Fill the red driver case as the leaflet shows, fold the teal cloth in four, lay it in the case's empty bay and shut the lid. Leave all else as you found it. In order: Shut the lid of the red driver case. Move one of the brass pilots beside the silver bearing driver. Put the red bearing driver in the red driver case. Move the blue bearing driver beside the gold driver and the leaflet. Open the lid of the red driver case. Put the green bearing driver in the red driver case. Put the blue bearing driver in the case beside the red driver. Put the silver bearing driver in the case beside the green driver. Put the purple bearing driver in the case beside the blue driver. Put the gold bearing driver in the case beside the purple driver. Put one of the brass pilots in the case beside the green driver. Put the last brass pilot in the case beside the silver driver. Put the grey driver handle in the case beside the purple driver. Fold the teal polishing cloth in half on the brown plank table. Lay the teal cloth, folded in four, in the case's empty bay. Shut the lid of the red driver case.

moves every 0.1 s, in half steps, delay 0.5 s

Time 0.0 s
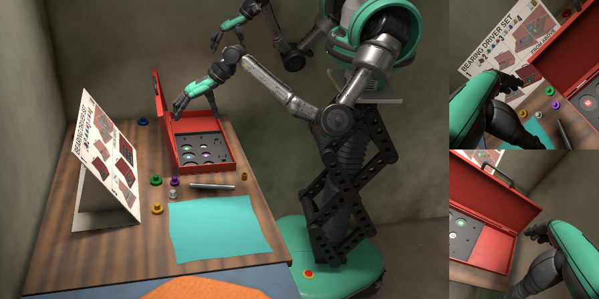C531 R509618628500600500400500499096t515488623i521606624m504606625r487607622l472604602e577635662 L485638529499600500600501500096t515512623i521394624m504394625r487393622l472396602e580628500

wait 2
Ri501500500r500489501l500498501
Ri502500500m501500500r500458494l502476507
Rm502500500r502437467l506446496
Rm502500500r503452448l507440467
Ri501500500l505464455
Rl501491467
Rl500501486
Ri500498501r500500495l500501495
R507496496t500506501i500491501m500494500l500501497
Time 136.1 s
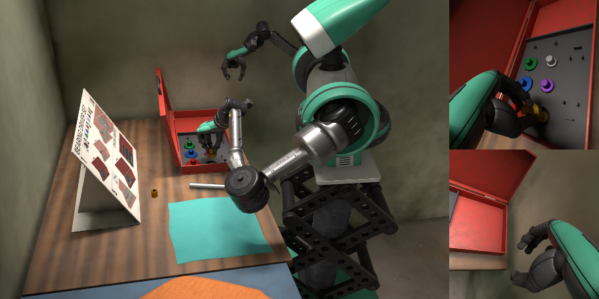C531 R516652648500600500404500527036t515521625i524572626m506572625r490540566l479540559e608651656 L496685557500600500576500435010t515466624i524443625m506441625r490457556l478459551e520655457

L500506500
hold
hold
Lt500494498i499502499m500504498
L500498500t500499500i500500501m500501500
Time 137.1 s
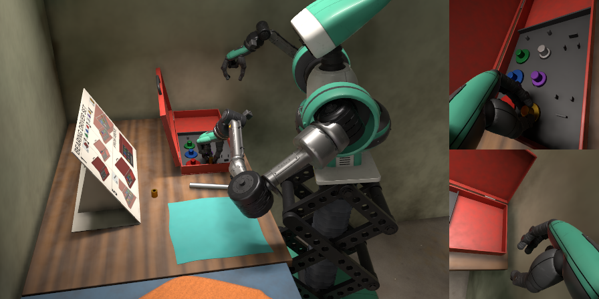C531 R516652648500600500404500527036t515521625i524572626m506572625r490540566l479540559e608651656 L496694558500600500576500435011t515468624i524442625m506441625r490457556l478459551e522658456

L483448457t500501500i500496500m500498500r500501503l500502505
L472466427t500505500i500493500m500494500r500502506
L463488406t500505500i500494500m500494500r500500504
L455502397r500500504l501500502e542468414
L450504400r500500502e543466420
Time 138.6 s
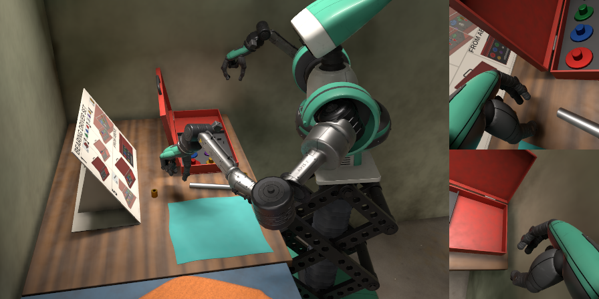C531 R516652648500600500404500527036t515521625i524572626m506572625r490540566l479540559e608651656 L466687517501600500576500435036t515478624i524428625m506427625r490460566l478461559e532645432

L500500500500500500500
hold
L500500500
hold
L497508499
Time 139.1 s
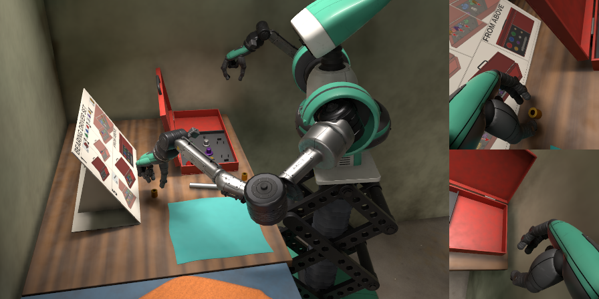C531 R515652648500600500404500527036t515521625i524572626m506572625r490540566l479540559e608651656 L453688512500600500576500435036t515478624i524428625m506427625r490460566l478461559e529645435

L493526499
L491542500t500495500i500505500m500506500
L493548499t500489500i500511500m500511500
L497536499t500488500i500512500m500512500
L501518497m500505500
Lt501496499i500502499m500503499r500500499
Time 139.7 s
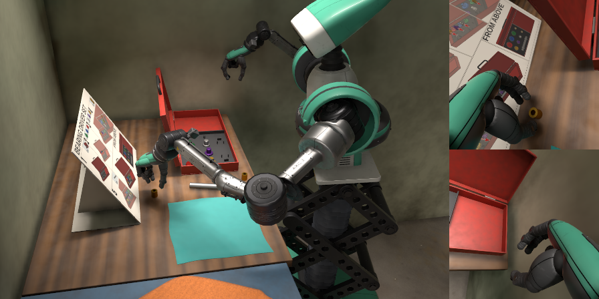C531 R516652648500600500404500527036t515521625i524572626m506572625r490540566l479540559e608651656 L453690512500600500576500435036t515478624i524428625m506427625r490460566l478461559e529646435

Lt502489496i499504498m500505497r500500497l501500498
Lt502483494i498508497m500509496
L500500500t502483494r500500497l501500497
Lt501483494i498510497m500509496r500500497
Lr500500497l501500498
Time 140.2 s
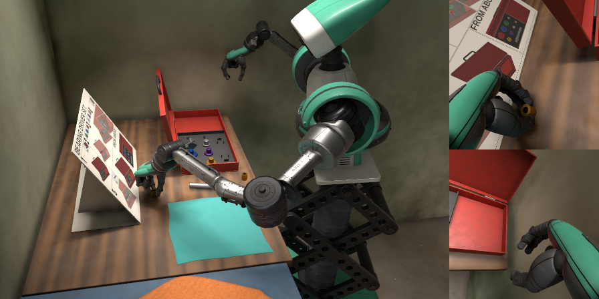C531 R516652648500600500404500527036t515521625i524572626m506572625r490540566l479540559e608651656 L452698512500600500576500435014t515468625i524439626m506438626r490460566l478461559e530649436

Lr500500497l500500498
L500496500m499508497l500500498
L500480500r500499497l500500498
L501460502
L507436505r500499498l500499498
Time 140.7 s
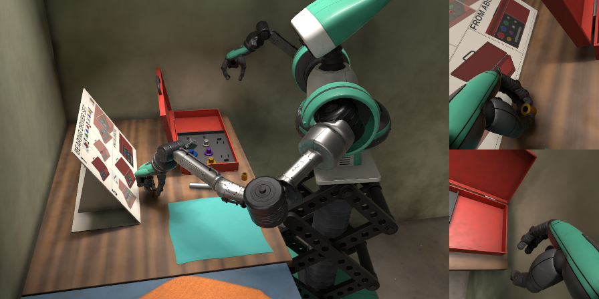C531 R516652648500600500404500527036t515521625i524572626m506572625r490540566l479540559e608651656 L452698512500600500576500435011t516466624i523439625m506440625r490460561l479461556e530649436

L519424510e495472491
L546436525500506500500e500476487
L572462541500512500500r500499499l500499499e507486487
L591484551499516498500
L596488555500516500500
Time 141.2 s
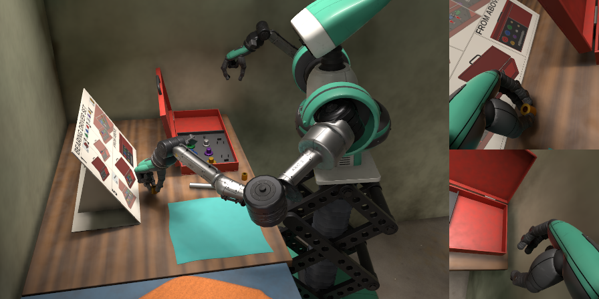C531 R515652648500600500404500527036t515521625i524572626m506572625r490540566l479540559e608651656 L452691513500600500576500435011t516466624i523440625m505440625r490459558l479460553e529647436

L599494560499516498500t499484495r499499499l500499500
L593494566499516498500
L573496581502518499500
L554500596502518499500
L524502607500518500500
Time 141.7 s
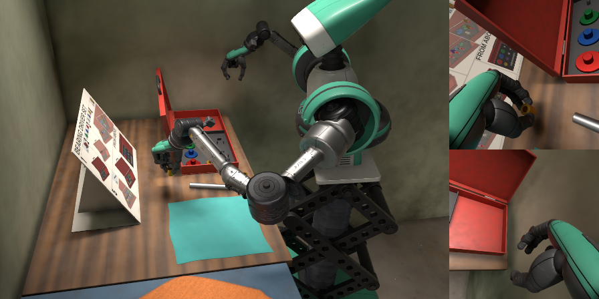C531 R516652648500600500404500527036t515521625i524572626m506572625r490540566l479540559e609650656 L470681522499600500570500428011t516466624i523440625m505440625r490458556l478459551e531644433

L499504612500518500500e445512591
L483506612500518500500
L476508611500516500500
L471506611502516499500
L471508611502516499500
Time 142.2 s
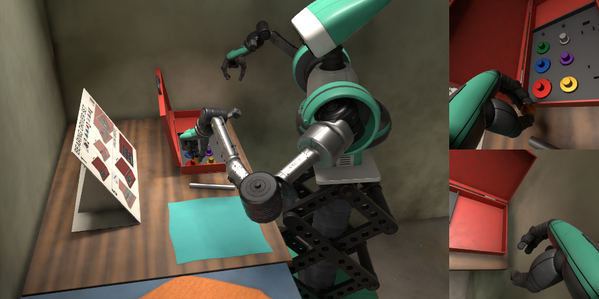C531 R516652648500600500404500527036t515521625i524572626m506572625r490540566l479540559e609650656 L486681543500600500559500419011t515466624i523440625m505440625r490457556l478458551e524649444

L470508609503514501500
L470508609501514502500
L470506608501514502500
L472506604501514502500e499474607
L479506582504512503500e501470581
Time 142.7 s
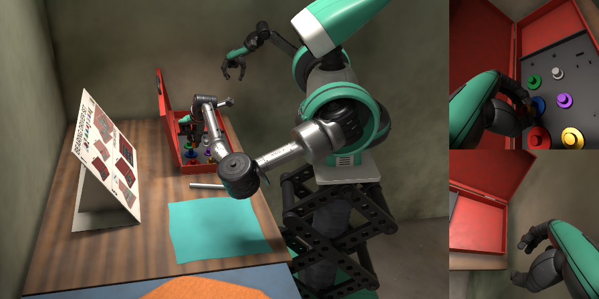C531 R515652648500600500404500527036t515521625i524572626m506572625r490540566l479540559e608651656 L480683571501600499546499411011t515466624i523440625m505440625r490457556l478458551e513649469

L483502557504508503500e501468556
L488500529e501480527
hold
hold
hold
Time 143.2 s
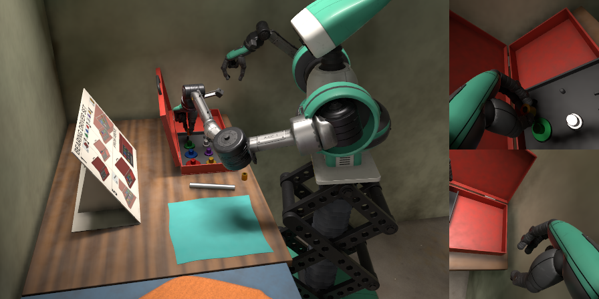C531 R516652648500600500404500527036t515521625i524572626m506572625r490540566l479540559e608651656 L474685597501600499535499406011t515466624i523440625m505440625r490457556l478458551e512644496

hold
Lt499484494i499509497r500499500
L500502500
L499512498e499496498
L498526496e495492496
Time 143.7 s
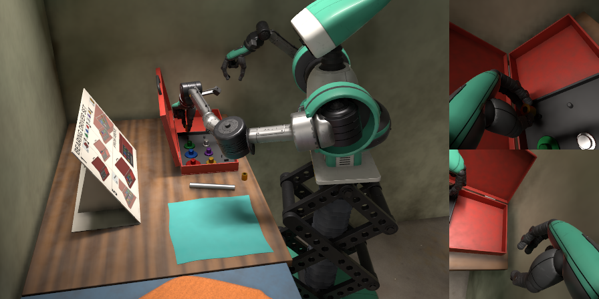C531 R515652648500600500404500527036t515521625i524572626m506572625r490540566l479540559e608651656 L472685601500600500533500406011t515466624i523440625m505440625r490457556l478458551e512642500

L498532496e494488494
L501532497e496490497
L500526500e497492499
L502524499e500496500
L500516500
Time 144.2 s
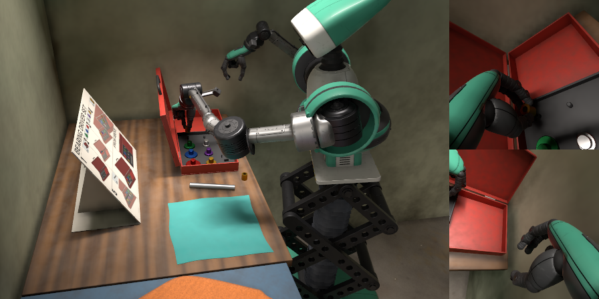C531 R516652648500600500404500527036t515521625i524572626m506572625r490540566l479540559e608651656 L472687601500600500534500406010t514465624i524441625m505440625r490457556l478458551e512642500

hold
hold
hold
R500516496500494500500 L499500498t500488496i499506498m500506497
R502536487500488500500 Lt500496499i500502499m500502499
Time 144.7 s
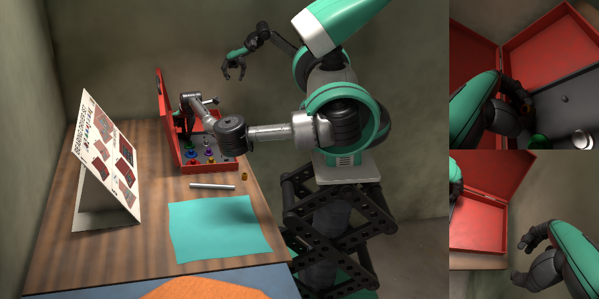C531 R516652648500600500404500527036t515521625i524572626m506572625r490540566l479540559e609650656 L472694600500600500534500406010t514465624i524441625m505440625r490457556l478458551e511639499

R505566479500480500500 L500498500t500501500i500499500m500499500
R505586472500474500500 L500494500t500501500i500499500m500499500
R499596464500470500500 L500478500t500501500i500498500m500498500
R487592455500466500500 L501462497t500502500i500497500m500498500
R464580447500472500500 L503448485500496500500t500506500i499494500m500495500r500501501l500501501
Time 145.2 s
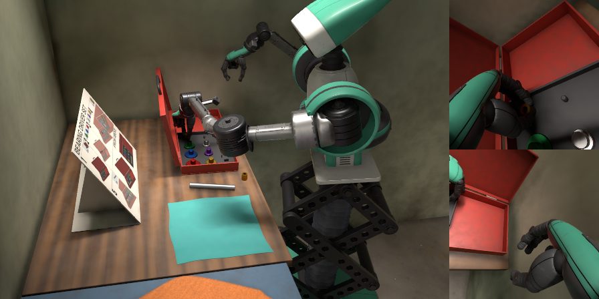C531 R516655647500600500403500523036t515521625i524572626m506572625r490540566l479540559e610652654 L472694600500600500534500406011t514466624i524441625m505440625r490457556l478458551e511639499

R445566441498478501500 L509448466500492500500t501507500i499493500m500493500r500500503l500500503
R426542435498484501500 L514460438500482500500t501506500m501495500r500501504l500501504
R418524433498488501500e413446558 L521482413500474500500i500497500m501497500r500501503l501502506
R424512435501490502500 L524496405499470498500r500503504l501502504
R437508434499492503500 L524498410499472498500r500502504l501500502e500492411
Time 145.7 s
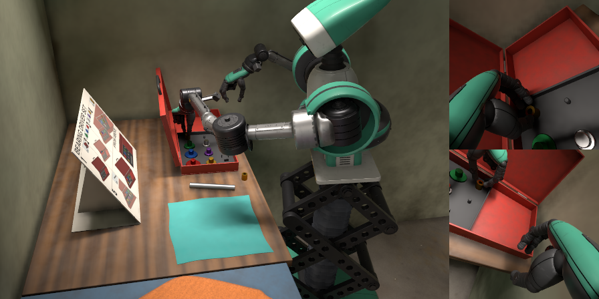C531 R513677637500600501400500499036t515521625i524572626m506572625r490540566l479540559e616657649 L473688599500600500534500406019t513470624i524436625m505436625r490457556l478458551e510637497

R450506436499494503500e419450528 L523498417497476499500r500502503l500500502
R458504439498494501500e428508501 L521498421497478499500r500500502
R459502438498494501500e434556479 L520498423499478498500r500500502
R462502425498492501500e433578464 L521500418499476498500l501501501
R463504411501492502500 L524500405499472498500r500499501
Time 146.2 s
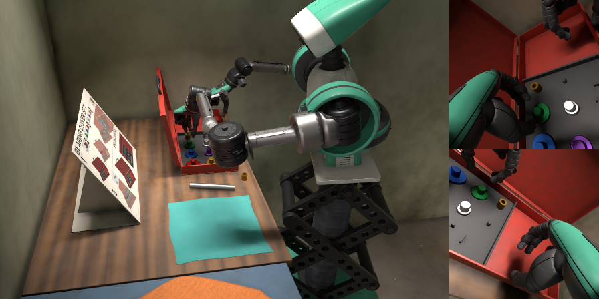C531 R497684623501600501401501488036t515521625i524572626m506572625r490540566l479540559e600648659 L477683582500600501551501414030t514476624i524431625m506430625r490460562l478460558e508635480

R464502399501490502500 L523498396499468498500
R463502397499490503500 L522496393499466498500
R468502412498490501500 L513496398497464499500
R476502435 L497498406497464499500
R486500462501496502500 L470496416497464499500e531486452
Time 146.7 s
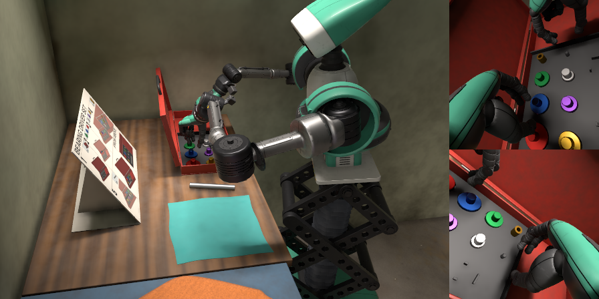C531 R486686603501600500402501481036t515521625i524572626m506572625r490540566l479540559e578655656 L483682560500600500569501428031t514476624i524431625m506430625r490460566l479461560e512634456

R495500482 L442496422499466498500e524484464
L418494433500466500500e512486480
L407494446498468501500
L414492463498472501500
L434494474500480500500
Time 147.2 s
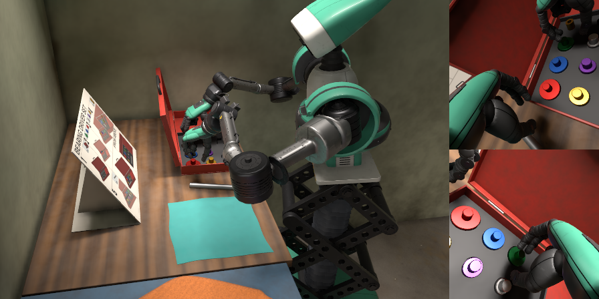C531 R479687584500600500403500474036t515521625i524572626m506572625r490540566l479540559e564665645 L484681537500600500586500449031t514476624i524431625m506430625r490460566l479461560e520634441

L462498484500488500500
L484498491
hold
hold
L501500502
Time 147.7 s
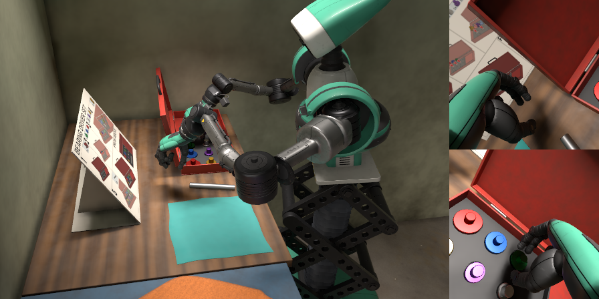C531 R479687583500600501404500473036t515521625i524572626m506572625r490540566l479540559e563666643 L465680523500600500597500474031t514476624i524431625m506430625r490460566l479461560e523631437

hold
hold
R501500502
hold
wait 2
B497501502
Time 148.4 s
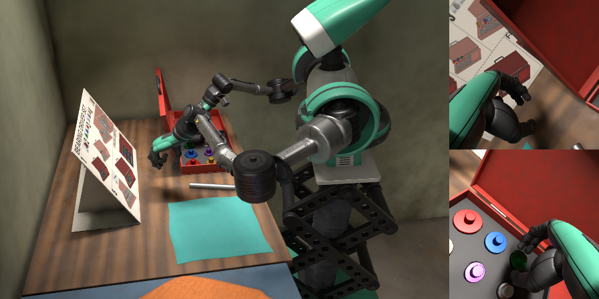C531 R479687583500600500404500473036t515521625i524572626m506572625r490540566l479540559e563666644 L461680522500600500597500477031t514476624i524431625m506430625r490460566l479461560e522632438

B488503508
B474508517
R506494499500500500500 B460512527
B449515534
B441516540
B437518542
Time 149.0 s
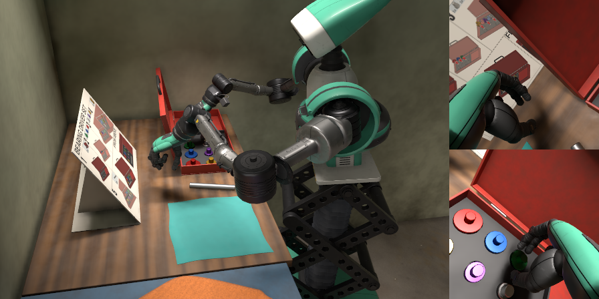C531 R479687582500600500404500473036t515521625i524572626m506572625r490540566l479540559e564665643 L462680520500600500598500478031t514476624i524431625m506430625r490460566l479461560e524632437

B437518542
B441517539
R500500500 B448515535
B459512528
B472508519
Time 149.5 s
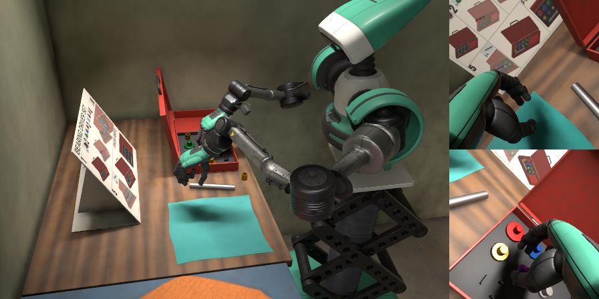C531 R500687559500600500408500462036t515521625i524572626m506572625r490540566l479540559e576665630 L491680496500600500599500489031t514476624i524431625m506430625r490460566l479461560e562632420

B486504510
hold
hold
hold
hold
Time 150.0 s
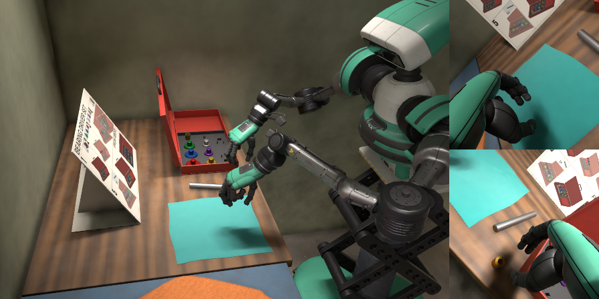C531 R522686540499600500412500452036t515521625i524572626m506572625r490540566l479540559e589665619 L520679476499600500600501500031t514476624i524431625m506430625r490460566l479461560e597632409

hold
hold
hold
R503512496
R505524493
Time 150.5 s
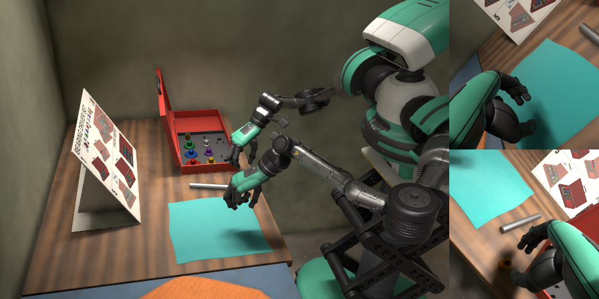C531 R522687539500600500413500451036t515521625i524572626m506572625r490540566l479540559e590665618 L520680475500600500600500501031t514476624i524431625m506430625r490460566l479461560e599632408

R507538492
R504544495t500503500i500496500m500497500
R503542496t500509500i500491500m500492500
R500534500t500513500i500487500m500488500
R500520500t500512500i500493500m500488500
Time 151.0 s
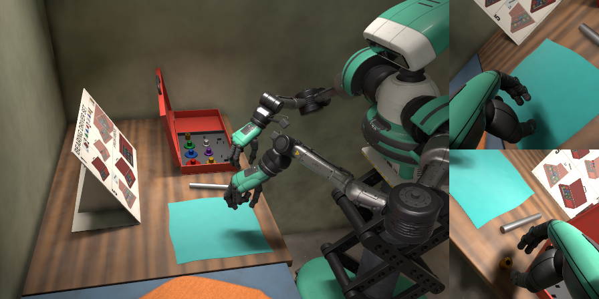C531 R523689539500600500413500451036t515521625i524572626m506572625r490540566l479540559e590666618 L520680475500600500600500501031t514476624i524431625m506430625r490460566l479461560e599632408

Rt500505500i500494500m500495500
Rt500504498i499496499m500499499
Rt501511496i499492498m500497498r500500498l500500499
Rt502518493i498490496m500493496r500500497l501500497
Rt503520493i498489496m499492497r500500497
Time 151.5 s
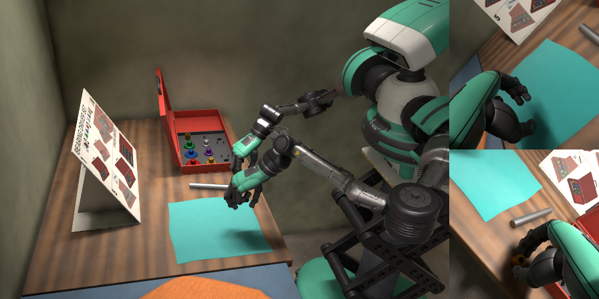C531 R523698538500600500413500451014t515532625i524561626m506560626r490540566l479540559e593668618 L520680475500600500600500501031t514476624i524431625m506430625r490460566l479461560e599632408

Rt503520493i497488495m499492496r500500497l501500498
Ri497487495r500500497l500500498
Rr500500497l500500498
Rm500493497r500500497l500500498
hold
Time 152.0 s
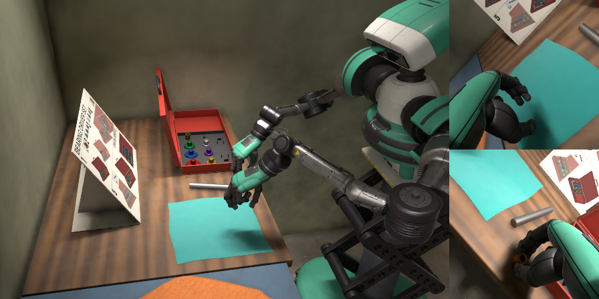C531 R523698538500600500413500451011t515534624i524560626m506559625r490540563l479540557e593668618 L520680475500600500600500501031t514476624i524431625m506430625r490460566l479461560e599632408

R501498497r500501498l500501498
hold
hold
Rr499501498l500501498
hold
hold
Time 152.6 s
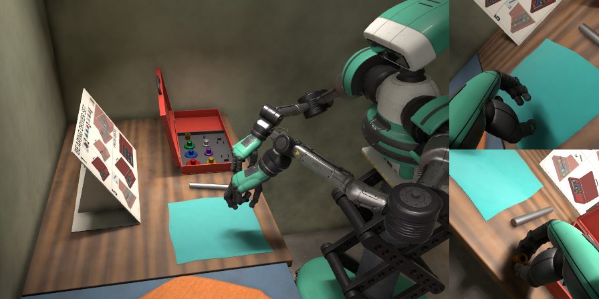C531 R523698538500600500413500451010t515534624i524560626m506558624r491540559l479540554e593668618 L520680475500600500600500501031t514476624i524431625m506430625r490460566l479461560e599632408

R500480500r500502499
R501458502
R496434509
R489426522500502500500
R476442545500512500500
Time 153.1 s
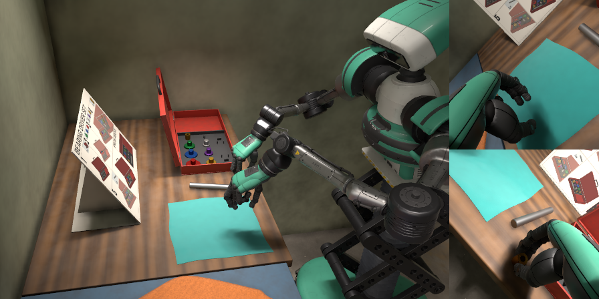C531 R523698538500600500413500451011t515534624i524560626m506558624r490542556l478542551e593668618 L520680475500600500600500501031t514476624i524431625m506430625r490460566l479461560e599632408

R464472567500524500500
R454494587500530500500
R449502598500530500500
R448502601502530499500
R446504602500532500500
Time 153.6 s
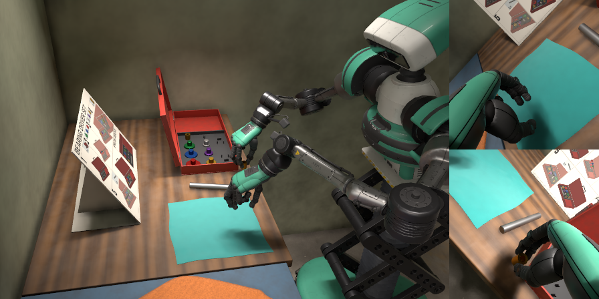C531 R521684542500600500411500454010t515534624i524560626m506558624r490543555l478542551e590664619 L520680475500600500600500501031t514476624i524431625m506430625r490460566l479461560e599632408

R446504602500532500500
R447504604500532500500
R447502604503532501500
R446502602503532501500
R447502599501530502500
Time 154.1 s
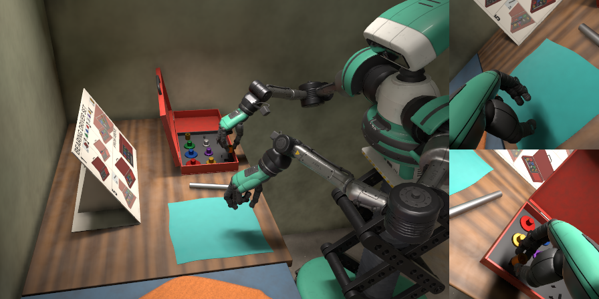C531 R509684565500600500402500478010t515534624i524560626m506558624r490543555l478542551e593660626 L520680475500600500600500501031t514476624i524431625m506430625r490460566l479461560e599632408

R449502596501528502500
R461502578501524502500
R470500555501518502500t504520493i498487495m500494498
R486500528
hold
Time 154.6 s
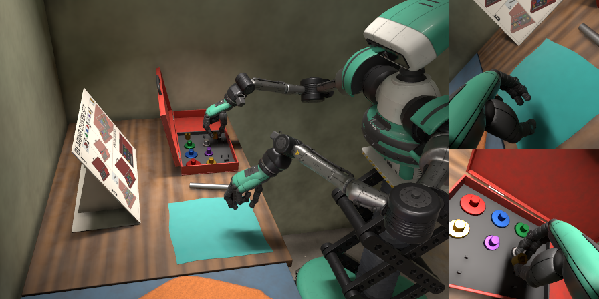C531 R495685591500600499400501506010t515534624i524560626m506558624r490543555l478542551e593657628 L520680475500600500600500501031t514476624i524431625m506430625r490460566l479461560e599632408

hold
hold
R496512497
R493524495
R493532495
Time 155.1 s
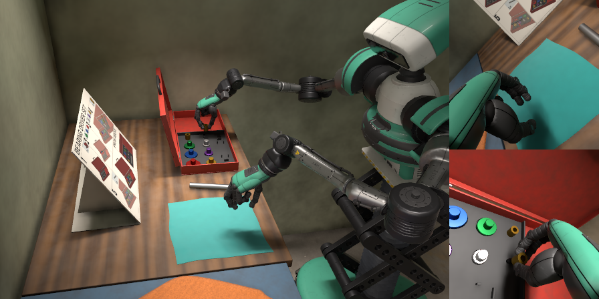C531 R488686603500600499402500518010t516534624i525559626m506559625r490543555l478542551e591656627 L520680475500600500600500501031t514476624i524431625m506430625r490460566l479461560e599632408

R495530496
R499528498e502502499
R500524500
hold
R502506499
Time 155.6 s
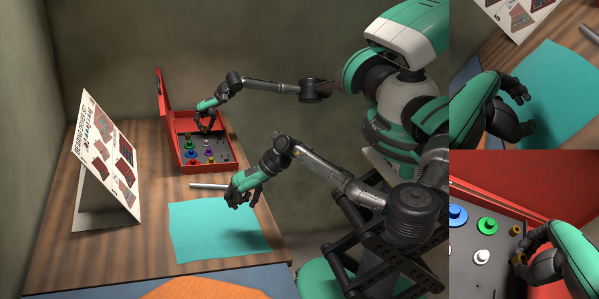C531 R487690602500600500402500518010t516534624i525559626m506559625r490543555l478542551e591658626 L520680475500600500600500501031t514476624i524431625m506430625r490460566l479461560e599632408

hold
hold
hold
R500498500t501510497i498493498m500496499
Rt500499500i500499500m500499500
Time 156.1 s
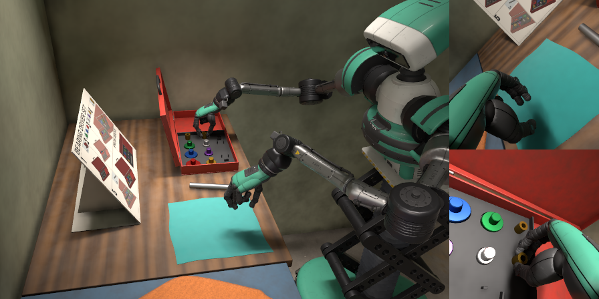C531 R487694602500600500402500518010t516534624i525559626m506559625r490543555l478542551e592658626 L520680475500600500600500501031t514476624i524431625m506430625r490460566l479461560e599631408

R500496500i500501500m500501500
R502492499t500499500i500501500m500502500
R502476499t500499500i500502500m500503500
R501458497t500498500i500503500m500503500
R500448487500496500500t500492500i499508500m500508500r500498504l500499503
R503450471501488497500r500499503
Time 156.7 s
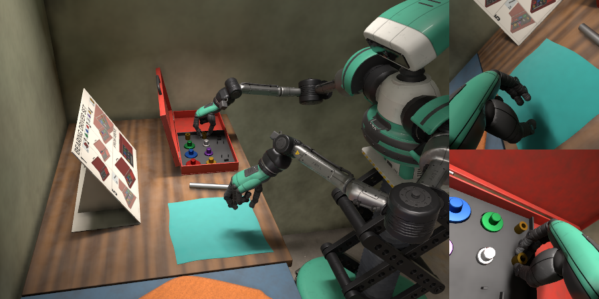C531 R487694602500600500402500518013t515532624i525561626m506559625r490543555l478542551e592658626 L520680475500600500600500501031t514476624i524431625m506430625r490460566l479461560e599631408

R504468457501476497500m500505500r500498506l501498506
R505486450501466497500t499500500i500500499m500501500r500499504l500499503
R507502442501460497500t500497500i500503499m500503500l500500502
R506502435501460497500r500500502l500500502
R508502432499460498500r500500502
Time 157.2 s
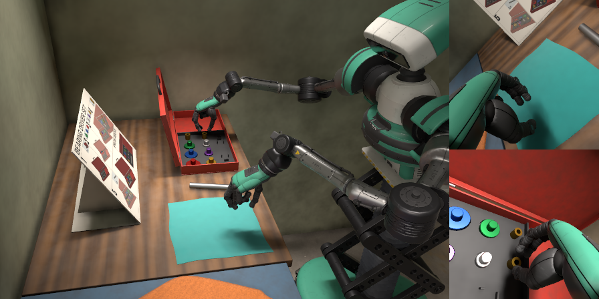C531 R487685600500600500401500515028t515526624i524568626m506568625r490542558l478541553e590656626 L520680475500600500600500501031t514476624i524431625m506430625r490460566l479461560e599631408

R508502430499460498500r500500502
R507502433500460500500r500500502l501500502
R507504433502460499500
R507502433501460497500
R507502433501458497500r500500501
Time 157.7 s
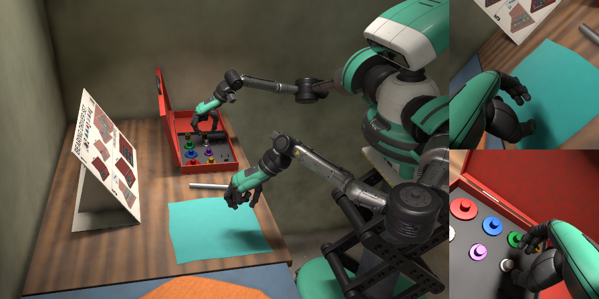C531 R489684585502600502402502483035t515522624i524572625m506572625r490541563l478539558e587657623 L520680475500600500600500501031t514476624i524431625m506430625r490460566l479461560e599631408

R507502433499458498500
R507504433501460497500
R507502433501460497500
R507502433502460499500
R508502432500460500500
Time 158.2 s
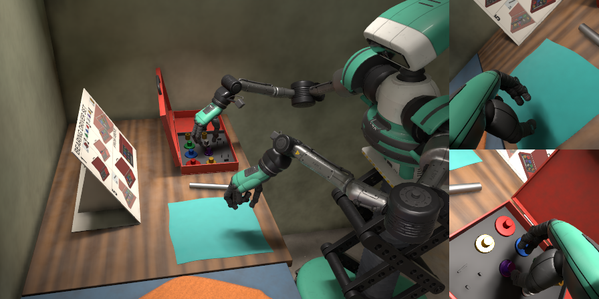C531 R491685570503600503412504453036t515522624i524572625m506572625r490541565l479539560e583658619 L520680475500600500600500501031t514476624i524431625m506430625r490460566l479461560e599631408

R508502432499460498500
R507502433499460498500
R507502433501460497500
R508504432501460497500
R507502433501460497500
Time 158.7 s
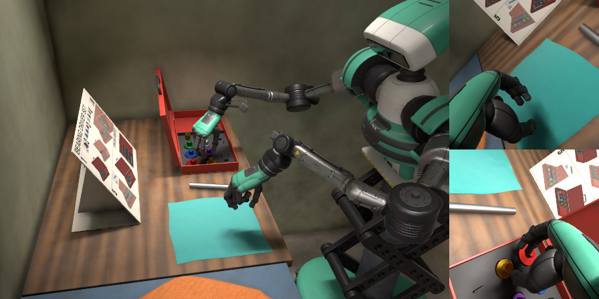C531 R493686551502600506436506423036t515522624i524572625m506572625r490541566l479539560e575659609 L520680475500600500600500501031t514476624i524431625m506430625r490460566l479461560e599631408

R508502434502460499500
R507500437500462500500
R506500449500470500500
R505502463499478498500
R501500481
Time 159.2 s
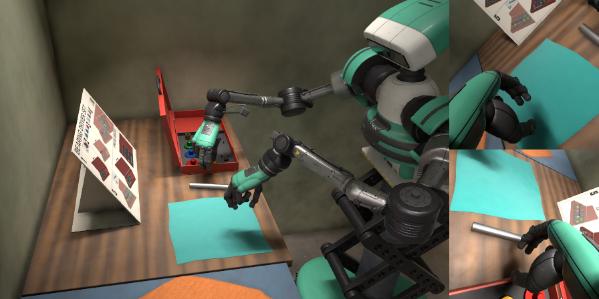C531 R494687536502600507464508407036t515522624i524572625m506572625r490541566l479539560e569658599 L520680475500600500600500501031t514476624i524431625m506430625r490460566l479461560e599631408

R501500493500496500500
hold
hold
R500514500
R500528500
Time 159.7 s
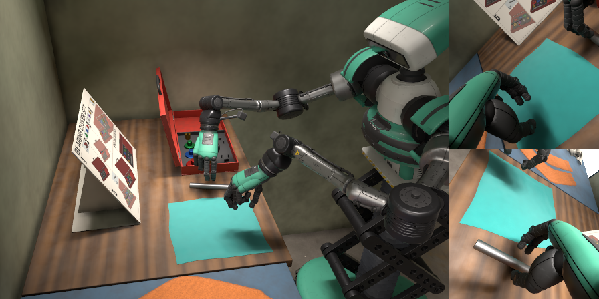C531 R496687523502600509490509401036t515522624i524572625m506572625r490541566l479539560e564655588 L520680475500600500600500501031t514476624i524431625m506430625r490460566l479461560e599631408

R503544501
R503550501500498500500
R502550499
R502538499
R502522499
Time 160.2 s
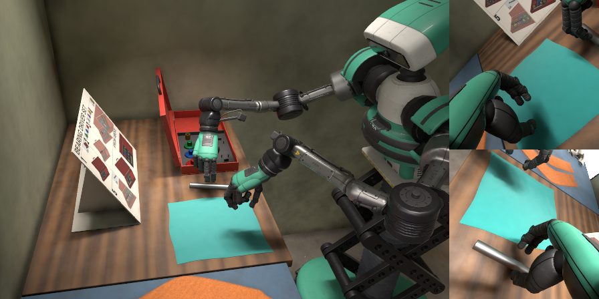C531 R496690523501600509490509401036t515522624i524572625m506572625r490541566l479539560e564655586 L520680475500600500600500501031t514476624i524431625m506430625r490460566l479461560e599631408

hold
R501506502
Rt500503500i500499501m501498501
Rt500509500i500493501m501492501
Rt500512500i500489500m500488500
